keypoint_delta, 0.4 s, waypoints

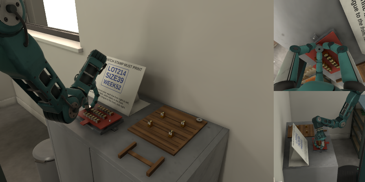R -229 479 835, 0 100 0, 93 0 -37, 24, tips 0 -20 152, 17 10 153, -18 10 152. Base. Camera 1426, 0 43 90, 100 0 0

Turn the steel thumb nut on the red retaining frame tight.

R500496499496501504504501500t500499500i500501500m500501500 B500500500
